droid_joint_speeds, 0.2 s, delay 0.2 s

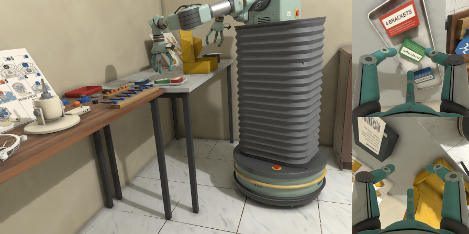R joints 74 29 -69 114 110 -132 6, 517 -113 926, 34 -2 -94, -45 88 -17, 75, tips 0 -46 147, 39 23 147, -39 23 146. L joints 51 72 -52 95 115 -111 -1, 432 497 838, 0 0 -100, -56 83 0, 67, tips 0 42 146, 36 -21 146, -36 -20 146. Torso joints 324. Base. Camera -658 1530 1029, 67 -68 -30, -73 -68 -10

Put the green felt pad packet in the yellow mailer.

[0.00, 0.00, 0.00, 0.00, 0.00, 0.00, 0.00, 0.47, 0.000, 0.000, 0.000, 0.000, 0.000, 0.000, 0.000, 0.000, 0.000, -0.10, -0.04, 0.00, -0.07, -0.13, 0.15, -0.10, 0.64, 0.000, -0.065, -0.006, -0.054, 0.031, 0.000, 0.053, 0.032, 0.000, 0.000, 0.000, 0.000, 0.00]
